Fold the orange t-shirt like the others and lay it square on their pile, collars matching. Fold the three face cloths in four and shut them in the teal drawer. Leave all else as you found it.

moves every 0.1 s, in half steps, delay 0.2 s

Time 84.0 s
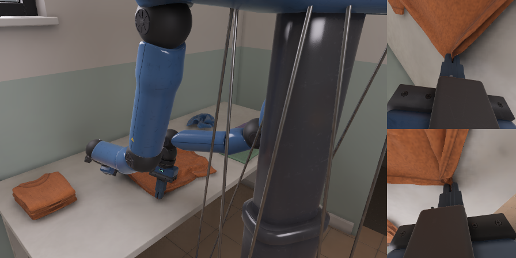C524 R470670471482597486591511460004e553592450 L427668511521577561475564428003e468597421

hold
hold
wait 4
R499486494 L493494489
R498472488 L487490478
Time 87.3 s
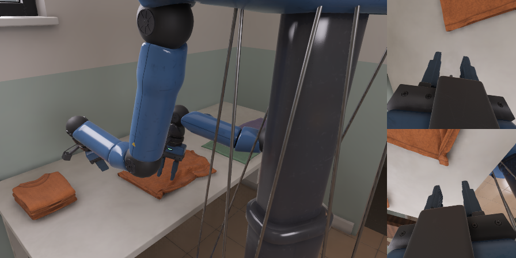C524 R477646467481597488597517481039e564597448 L414648491514588545543536417039e469598415

B500483554
B500481560
B500480566
B500479570
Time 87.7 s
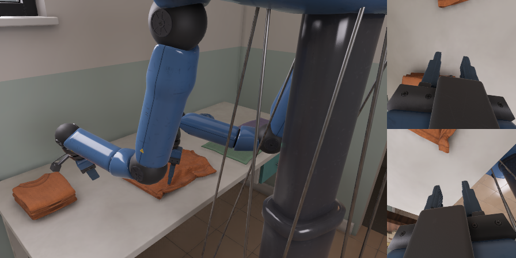C524 R475646459483597485598517495039e563597452 L409648473507588547554536424039e474598407

B501477573
B501476576
B501475579
B500475580
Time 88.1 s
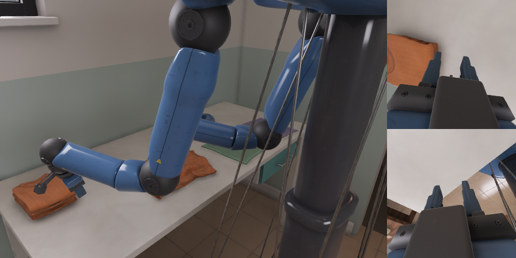C524 R473646447486597482597517516039e560597459 L405648446497588547569536437039e483598395

B501475580
B501476580
B501476578
B500477575
